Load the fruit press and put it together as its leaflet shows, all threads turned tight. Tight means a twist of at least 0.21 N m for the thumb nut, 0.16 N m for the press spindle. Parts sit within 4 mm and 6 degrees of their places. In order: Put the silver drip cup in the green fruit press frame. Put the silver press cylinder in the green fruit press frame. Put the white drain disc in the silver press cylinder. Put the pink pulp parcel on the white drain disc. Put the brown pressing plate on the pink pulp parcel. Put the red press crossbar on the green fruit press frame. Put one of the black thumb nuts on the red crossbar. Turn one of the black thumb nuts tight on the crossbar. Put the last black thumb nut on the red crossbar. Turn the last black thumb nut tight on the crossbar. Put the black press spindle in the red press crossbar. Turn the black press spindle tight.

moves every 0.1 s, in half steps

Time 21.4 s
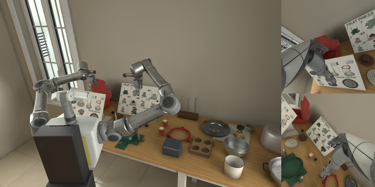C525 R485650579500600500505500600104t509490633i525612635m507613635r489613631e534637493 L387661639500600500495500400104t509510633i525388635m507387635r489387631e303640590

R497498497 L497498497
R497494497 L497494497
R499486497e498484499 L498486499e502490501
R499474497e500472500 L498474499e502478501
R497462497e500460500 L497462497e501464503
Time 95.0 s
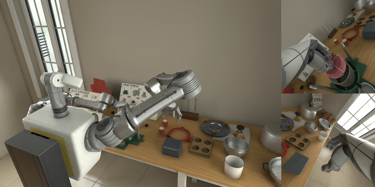C525 R536665503500600500590501457069t512508634i526593635m507593635r489544571e543584439 L460697570512599508419514443014t516466634i526435636m507437635r489453560e345654564

Lt498483495
Lt498483494
L498500499t498483494
L494508499496500500500t498483494
L491518500493500501500t498483495
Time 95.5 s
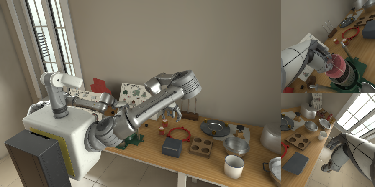C525 R536665503500600501590501457069t512508634i526593635m507593635r489544571e543584439 L460698570511599508419513443014t516466634i526435636m507437635r489453560e345654564

L491524500t498483495
L494526499t498483495
L498528499t498483495
L499530497t498483495
L499534497498500499500t498483495
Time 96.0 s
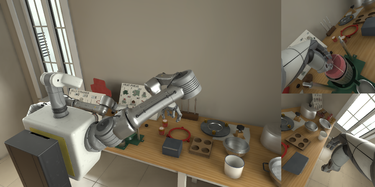C525 R536665503500600501590501457069t512508634i526593635m507593635r489544571e543584439 L459706570510599505419512443014t516466634i526435636m507437635r489453560e344658563

L498534499t498483494
L498534499t498483494
L496532498t498483494
L498530499t498483495e502516495
L498528499t498484495
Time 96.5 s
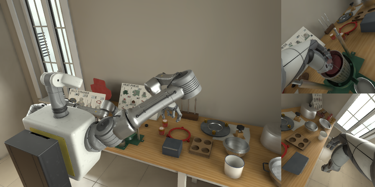C525 R536665503500600501590501457069t512508634i526593635m507593635r489544571e543584439 L459715570511599504419511443014t516466634i526435636m507437635r489453560e344664561

L498524499t498483495
L499518497t497483495
L499510497t497483495m500505498
Lt497483494
Lt497483494
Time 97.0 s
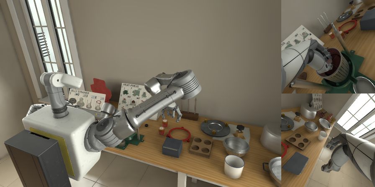C525 R536665503500600501590501457069t512508634i526593635m507593635r489544571e543584439 L460719570511599505419512443014t516466634i526435636m507437635r489453560e344667560

Lt497483494
Lt498487496i499507498m500504498
Lt499496499i500502499m500501499
Lt500501500i500499500m500499500
hold
Lt500501500i500499500m500499500
Lt500501500i500499500m500499500
Lt499503500i500497500m500497500
Lt499506500i500495500m500492500r500502503
Lr500501505
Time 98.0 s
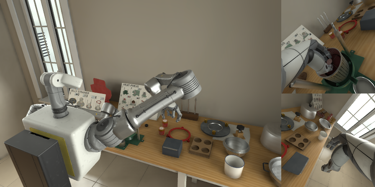C525 R536665503500600501590501457069t512508634i526593635m507593635r489544571e543584439 L460719570511599505419512443021t515468634i526431636m507433635r489453560e344667560

Lt499506501r500501506
L496498498t499506501m500499501r500501506
L496482498r500501505
L498460499t499507501i499498500m500498501r500502504
L498440499500498500500t499506500i499494500m500494500r500501503
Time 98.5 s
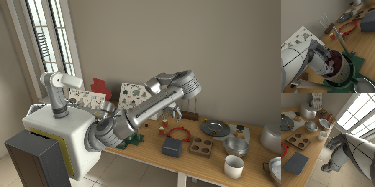C525 R536665503500600500590501457069t512508634i526593635m507593635r489544571e543584439 L460714570511599505419512442033t514476634i526427636m507427636r489456570e344665561

L499432506499494502500t499506500i500491500m500491500r500501502
L500438538499482502500t499507500i500489500m500489500e517454516
L504450574498474504500t499508500i500490500m500490500
L502470602498470504500t499505500
L499486614498468504500
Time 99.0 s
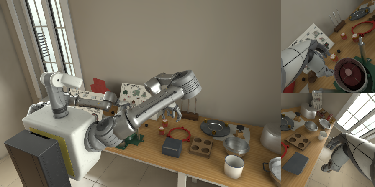C525 R536665503500600501590501457069t512508634i526593635m507593635r489544571e543584439 L460703586508600505431509428057t513486634i525413636m507413636r489457571e348655564

L491498617498466504500
L482506617498466504500e531492503
L473514613498466504500e528496502
L465522611498466504500e527502499
L456530607499466502500e525510498
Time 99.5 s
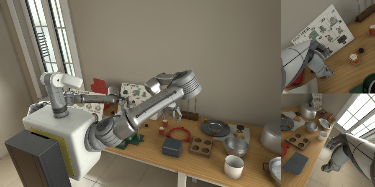C525 R536665503500600501590501457069t512508634i526593635m507593635r489544571e543584439 L455706616503600502455503411057t513486634i525413636m507413636r489457571e355653565

L447538601499466502500e523512497
L440546593499466502500
L434550587499468502500
L431554579499470502500
L433552570499472502500
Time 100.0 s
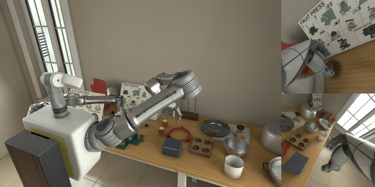C525 R536665503500600501590501457069t512508634i526593635m507593635r489544571e543584439 L439718639501600500481500402057t513486634i525413636m507413636r489457571e359657564

L442544555501476503500
L458534540501484503500
L476518520502492501500
L489506504
hold
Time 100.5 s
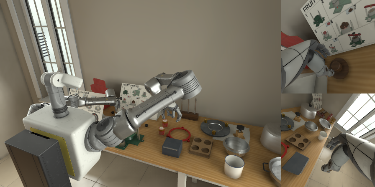C525 R536665503500600501590501457069t512508634i526593635m507593635r489544571e543584439 L432724646500600500491500400057t513486634i525413636m507413636r489457571e361660563

hold
hold
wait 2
L499500497
hold
L499498497
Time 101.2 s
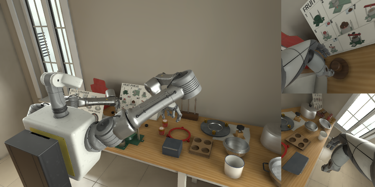C525 R536665503500600500590501457069t512508634i526593635m507593635r489544571e543584439 L432725646500600500491500400057t513486634i525413636m507413636r489457571e362661563

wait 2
L497514497
L495532496e516512494
L495550496
L497554497
L498552495
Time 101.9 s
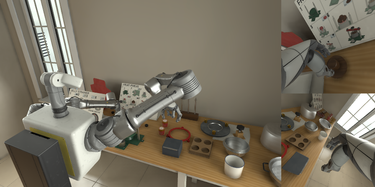C525 R536665503500600501590501457069t512508634i526593635m507593635r489544571e543584439 L432734646500600500491499400057t513486634i525413636m507413636r489457571e364665561

L499536497
L497520497
hold
L496498498
Lt501496500i500502500m500502500
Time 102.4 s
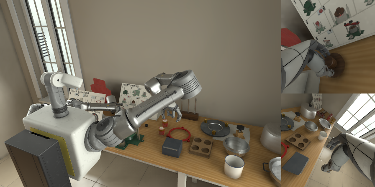C525 R536665503500600501590501457069t512508634i526593635m507593635r489544571e543584439 L432739646500600500491500400057t513486634i525413636m507413636r489457571e366667559

Lt501493500i500505500m500506500
Lt502490500i500508500m500509500
Lt502489500i500510500m500511500
Lt502489500i500511500m500511500
Lt500501500i500506500m500506500
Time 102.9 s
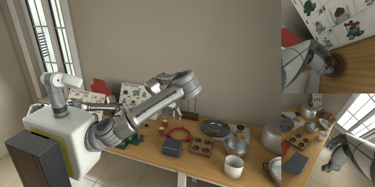C525 R536665503500600501590501457069t512508634i526593635m507593635r489544571e543584439 L432739646500600500491500400036t514475635i526423636m507423636r489457571e366667559

Lt500497499i500502499m500502499
Lt501489497i499504498m500504497r500500498
Lt502480495i499506498m500506497r500500497
Lt502481495i499508498m500507497r500500497
Lt501482496m500508498r500500497
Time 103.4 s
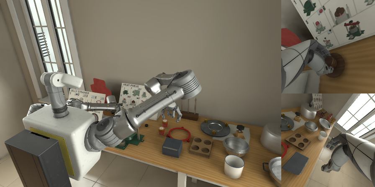C525 R536665503500600500590501457069t512508634i526593635m507593635r489544571e543584439 L432739646500600500491500400034t514474634i526424635m507424635r489457569e366667559

Lt501483496i499509498m500509497r500500497
Lt501483496r500500497
Lt501483496r500500497
Lt501483496r500499497
Lt501483496r500499497
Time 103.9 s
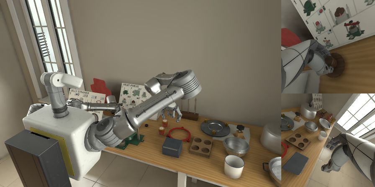C525 R536665503500600500590501457069t512508634i526593635m507593635r489544571e543584439 L432739646500600500491500400034t514474634i526424635m507424635r489456564e366667559

Lt501483496r500499497
L497496497t501483496r500499498
L497494497t501483496
Lt501483496r500498499
Lt501483496
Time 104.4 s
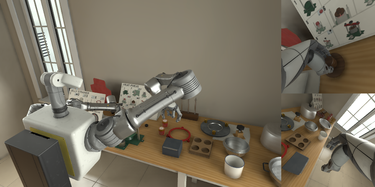C525 R536665503500600501590501457069t512508634i526593635m507593635r489544571e543584439 L432739646500600500491500400034t514474634i526424635m507424635r489454561e366667560

Lt501483496
Lt501483496
L497486497t501483496
L497464497t501483496
L508436488t501483496
L525416470500504500500t501483496e484462515
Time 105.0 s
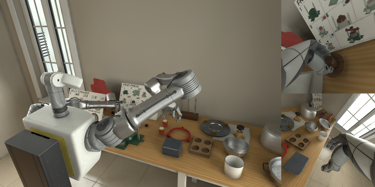C525 R536665503500600500590501457069t512508634i526593635m507593635r489544571e543584439 L433731644500600500491500400034t514474634i526424635m507425635r489453560e363665561

L543406449500506500500t501483496e490456517
L558406434498506499500t501483496e502458514
L567412425498506499500t501483496e516466509
L567416421498506499500t501483496e523468508
L565422411497508501500t501483496e522468505
